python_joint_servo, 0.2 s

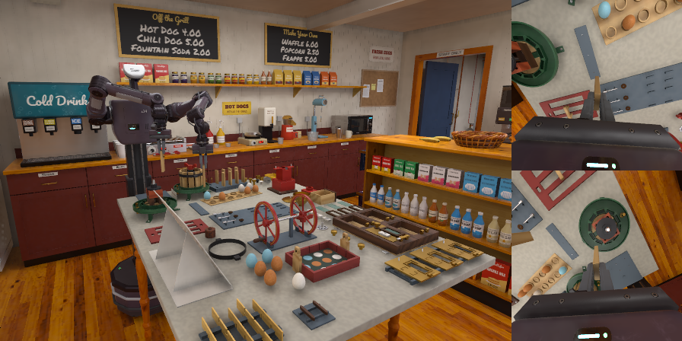R joints 123 0 -111 92 -69 33 -150, 437 61 344, -1 0 -100, -48 -88 0, 10. L joints 111 28 -126 71 -71 26 110, 598 244 269, 0 0 -100, 36 93 0, 10. Torso joints 857. Base. Camera 2199 -317 621, -85 47 -22, 48 87 -1
right.servo_j([2.147, 0.005, -1.930, 1.599, -1.199, 0.568, -2.620])
right.gripper.move(0.010)
left.servo_j([1.935, 0.489, -2.205, 1.235, -1.238, 0.447, 1.926])
left.gripper.move(0.010)
torso.move(0.857)
base.move(0.000, 0.000, 0.000)

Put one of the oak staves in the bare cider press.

right.servo_j([2.085, -0.020, -1.999, 1.495, -1.168, 0.538, -2.634])
right.gripper.move(0.000)
left.servo_j([1.941, 0.515, -2.215, 1.233, -1.242, 0.445, 1.894])
left.gripper.move(0.000)
